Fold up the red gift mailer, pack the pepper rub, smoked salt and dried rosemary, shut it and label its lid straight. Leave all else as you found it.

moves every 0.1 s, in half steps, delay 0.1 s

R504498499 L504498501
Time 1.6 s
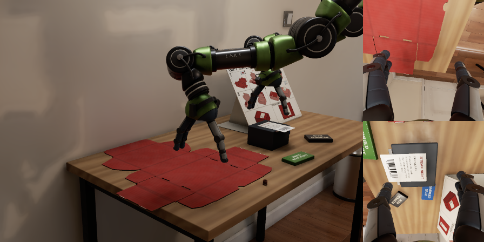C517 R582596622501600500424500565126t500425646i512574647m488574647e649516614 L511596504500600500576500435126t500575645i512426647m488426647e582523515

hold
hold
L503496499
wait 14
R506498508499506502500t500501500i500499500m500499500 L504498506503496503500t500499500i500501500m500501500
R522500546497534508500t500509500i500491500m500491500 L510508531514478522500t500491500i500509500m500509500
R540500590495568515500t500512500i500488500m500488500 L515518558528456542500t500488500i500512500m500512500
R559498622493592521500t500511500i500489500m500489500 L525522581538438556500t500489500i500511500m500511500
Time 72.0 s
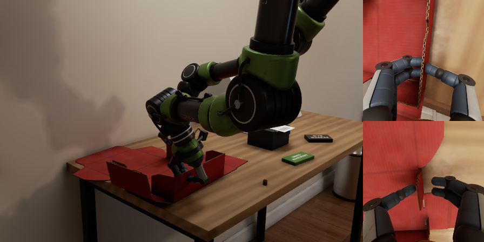C517 R492616573486598511564500577028t500477630i512522631m488522631e571526530 L503619507503591542575526439000t500509626i512495628m488496628e532544423

R499504497t500505500i500494500m500494500 L501510498
R499506497t500505500i500494500m500494500 L501512498
R499506497t500505500i500494500m500494500
R499506497t500505500i500494500m500494500 L501514498
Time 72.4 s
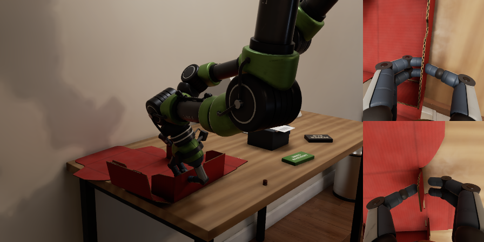C517 R492617573486598511564500577015t500483630i512516631m488515631e571525531 L503619507503591542575526439000t500509626i512495628m488496628e532544423

R499506497t500505500i500494499m500494499
R499506497t500505500i500494499m500494499 Lt500486490i500512494m500511494
Rt500505500i500495500m500494500
R501502498t500503500i500496500m500496500
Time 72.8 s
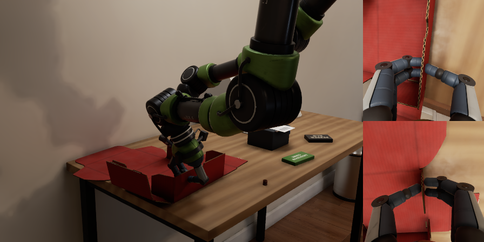C517 R491618573486598511564500577002t500489630i512508631m488508631e570524531 L503620507503591542575526439000t500509626i512494628m488496628e532544423

Rt500507495i500496497m500496497
R503500499502500501500t500513489i500491493m500491493
R506496494511500512500t500518484i500487490m500487490
R512490489520500526500t500517486
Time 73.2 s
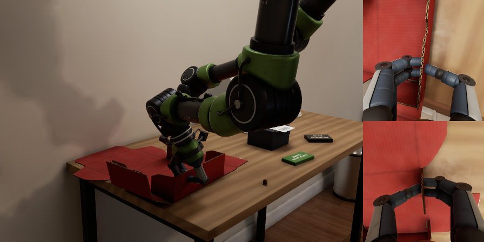C517 R491618573486598512564500577000t500491629i512506630m488506630e570524531 L503620507503591542575526439000t500508625i512494628m488496628e532544423

R519484481530500536500i500486492m500486492
R522480478534500542500t500516488 L501512496
R523482476535500544500
R525486477535500544500
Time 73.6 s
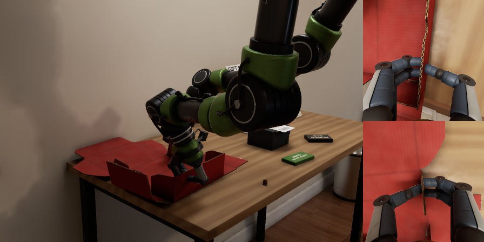C517 R493616571471592525564500577000t500492628i512506630m488506630e584535520 L503620507503591542575526439000t500508625i512494628m488496628e532544423

R528490474534500542500
R531492473531500538500
R537496468522500527500
R540502463
